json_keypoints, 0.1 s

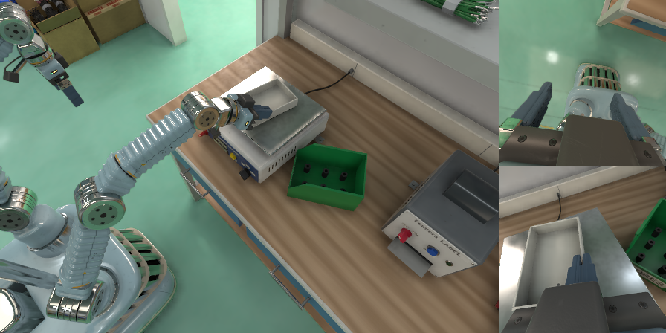R 769 -286 168, 80 -24 -54, -28 -96 1, 3. L 425 203 186, 0 0 -100, 0 -100 0, 94. Camera 343 -639 806, 36 36 -86, 67 -74 -3
{"right": {"points": [672.4, -257.2, 233.0, 772.3, -274.7, 167.8, 765.7, -297.0, 167.9]}, "left": {"points": [425.0, 203.4, 305.7, 424.8, 146.3, 185.7, 424.9, 260.3, 185.7]}}

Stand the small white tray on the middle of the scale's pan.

{"right": {"points": [680.3, -260.0, 221.2, 780.0, -277.8, 156.1, 774.6, -297.0, 156.1]}, "left": {"points": [424.9, 203.3, 305.7, 424.8, 146.3, 185.7, 424.8, 260.3, 185.7]}}
